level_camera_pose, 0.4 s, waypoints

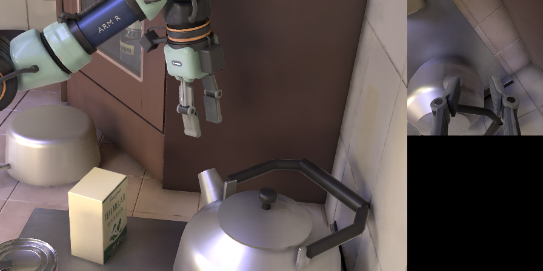R 27 418 808, 20 98 -1, 62 -12 77, 40. Camera 641, 3 48 88, 100 -7 0
R507604452520598499562488577040

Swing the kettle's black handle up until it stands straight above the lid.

R540600441530595492582479554040
